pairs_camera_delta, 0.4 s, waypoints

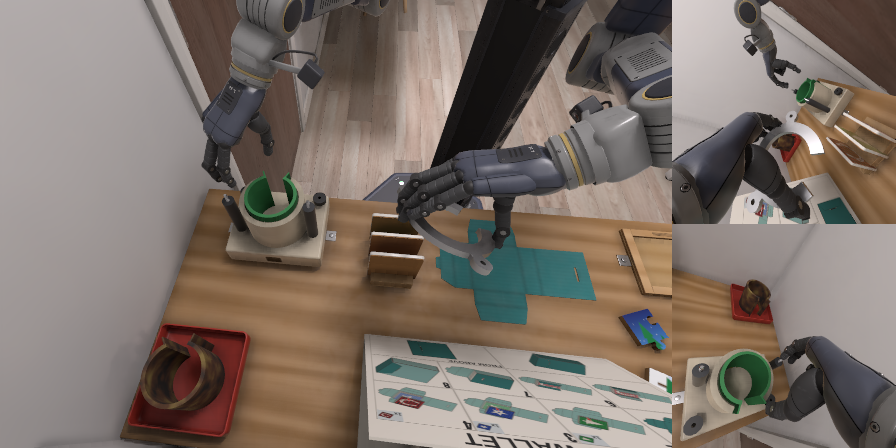R -149 -104 574, 2 49 87, -70 63 -34, 71, tips 15 5 124, 24 91 125, 6 92 125, -10 40 66, -21 39 59. L 148 -3 448, -31 71 63, 91 41 0, 96, tips 15 23 118, 21 -110 122, 4 -110 123, -13 -106 122, -27 -101 104. Base. Camera 640, -2 -50 -86

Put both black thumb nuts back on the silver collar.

R: position x=-40 y=-20 z=+36 rotation rx=-0.6 ry=-1.3 rz=-2.4 grip=-29 thumb thumb_x=+0 thumb_y=+12 thumb_z=+0 index index_x=+0 index_y=-13 index_z=+0 middle middle_x=+0 middle_y=-19 middle_z=+0 little little_x=+0 little_y=+0 little_z=+0 | L: position x=+0 y=-1 z=+0 thumb thumb_x=-2 thumb_y=-10 thumb_z=+3 index index_x=-3 index_y=+14 index_z=+4 middle middle_x=+1 middle_y=+6 middle_z=+1 ring ring_x=+1 ring_y=+6 ring_z=+2 little little_x=+0 little_y=-1 little_z=-1 | base forward=+0 left=+0 turn_left=+0.0
